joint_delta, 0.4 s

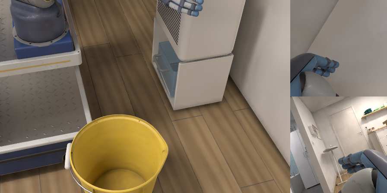R joints -48 108 -103 144 152 28 15, 575 -388 699, 81 -57 -10, -52 -79 34, 81, tips 13 -10 103, 18 89 104, 3 90 105, -11 90 102. L joints 4 1 -1 140 -32 -47 110, 666 66 768, 56 -82 -11, -81 -57 9, 81, tips 13 10 103, 18 -89 104, 3 -89 105, -11 -90 102. Torso joints 113. Camera 223 -1080 1153, 22 66 -72, 96 -28 3

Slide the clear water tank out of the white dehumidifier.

R536479576458362416445500 L501500499500498499501500
